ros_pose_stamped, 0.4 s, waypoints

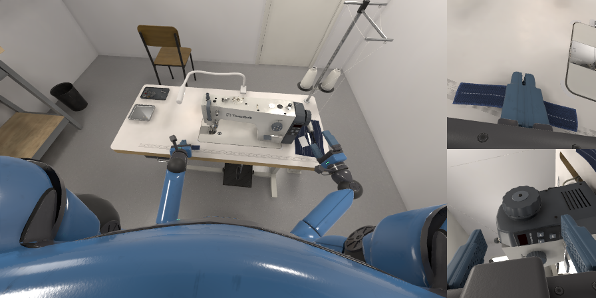R 523 -381 159, 95 30 0, 0 1 -100, 94. L 523 262 36, 83 18 -53, 20 -98 -1, 2. Camera 95 6 744, 50 5 -86, 10 -99 0
right_pose: {position: {x: 0.5227, y: -0.3811, z: 0.1589}, orientation: {x: -0.569, y: 0.418, z: -0.415, w: 0.573}}
right_gripper: {position: 0.0937}
left_pose: {position: {x: 0.5226, y: 0.2619, z: 0.0359}, orientation: {x: -0.870, y: -0.086, z: -0.483, w: 0.054}}
left_gripper: {position: 0.0024}

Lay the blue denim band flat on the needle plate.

right_pose: {position: {x: 0.5231, y: -0.3812, z: 0.1580}, orientation: {x: -0.570, y: 0.418, z: -0.415, w: 0.573}}
left_pose: {position: {x: 0.5408, y: 0.1833, z: 0.0359}, orientation: {x: -0.856, y: -0.017, z: -0.516, w: 0.011}}
left_gripper: {position: 0.0019}
